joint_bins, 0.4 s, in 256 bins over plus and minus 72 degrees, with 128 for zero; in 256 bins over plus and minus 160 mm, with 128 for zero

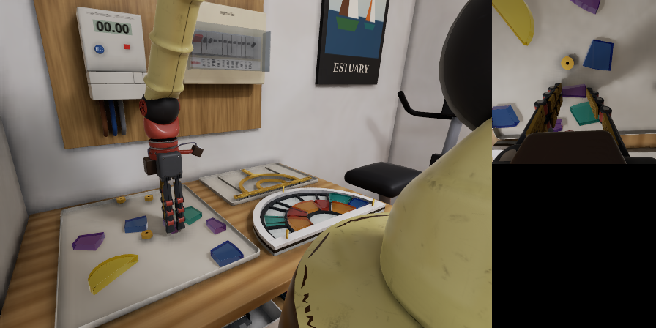R joints 10 26 38 85 0 31 -81, 598 -104 35, 0 -1 -100, 94 -33 1, 52. Torso joints 292. Base. Camera 92 251 361, 57 -76 -30, -80 -60 0

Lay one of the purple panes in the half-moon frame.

133 121 127 133 128 131 127 92 128 128 128 128
